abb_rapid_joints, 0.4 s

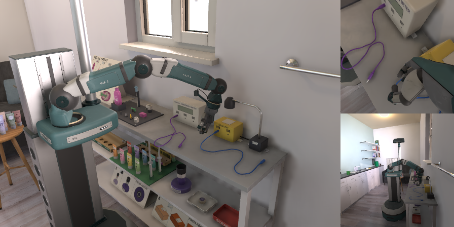R joints -57 66 49 79 -48, 383 473 66, 6 -74 -67, -30 63 -71, 14, tips 17 26 107, 17 68 108, 7 43 74. Torso joints 595. Base. Camera 1130 -405 674, -67 62 -40, 69 72 -3
MoveAbsJ [-57.2,66.1,48.9,79.3,-48.4], vmax, fine, tool0;
g_MoveTo 14.5;
Set_thumb [16.7,26.2,106.6];
Set_index [17.1,67.8,107.6];
Set_middle [6.6,43.4,73.6];
Set_torso [595.3];
Set_base [0.0,0.0,0.0];

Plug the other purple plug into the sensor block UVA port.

MoveAbsJ [-58.4,71.2,42.1,93.5,-85.0], vmax, fine, tool0;
g_MoveTo 14.4;
Set_thumb [16.9,26.2,106.8];
Set_index [17.4,68.2,107.4];
Set_middle [6.6,43.4,73.8];
